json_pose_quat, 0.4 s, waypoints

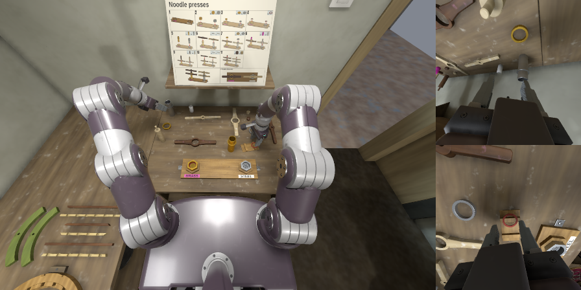R 491 -210 58, -1 0 -100, -95 -32 1, 45. L 634 317 178, 49 -32 -81, 54 84 -1, 58. Base. Head 0 57. Camera 13 1 748, 54 0 -84, 0 -100 0
{"right": {"position": [0.491, -0.210, 0.058], "rotation": [0.004, 0.813, -0.582, -0.002], "gripper": 0.045}, "left": {"position": [0.634, 0.317, 0.178], "rotation": [0.292, 0.267, 0.914, -0.091], "gripper": 0.058}, "base": [0.000, 0.000, 0.000], "head": [0.001, 0.994]}

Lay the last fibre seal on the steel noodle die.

{"left": {"position": [0.713, 0.333, 0.144], "rotation": [0.341, 0.160, 0.925, -0.060]}, "head": [-0.001, 0.993]}
